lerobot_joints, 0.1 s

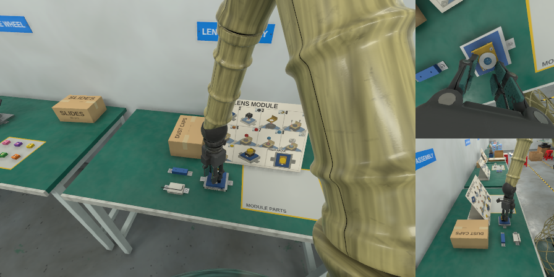R joints 143 -3 6 125 -4 -18 75, 585 -158 67, -1 0 -100, -90 -43 1, 37. Torso joints 609. Base. Camera 133 -19 666, 73 -19 -65, -25 -97 0
{"j1.pos": 142.5, "j2.pos": -3.3, "j3.pos": 6.0, "j4.pos": 125.5, "j5.pos": -3.6, "j6.pos": -17.5, "j7.pos": 74.9, "grip.pos": 33, "t1.pos": 609.1, "forward.pos": 0.0, "left.pos": 0.0, "turn_left.pos": 0.0}

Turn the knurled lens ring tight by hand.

{"j1.pos": 142.5, "j2.pos": 0.7, "j3.pos": 7.6, "j4.pos": 126.6, "j5.pos": -17.0, "j6.pos": -17.3, "j7.pos": 57.6, "grip.pos": 42, "t1.pos": 609.0, "forward.pos": 0.0, "left.pos": 0.0, "turn_left.pos": 0.0}
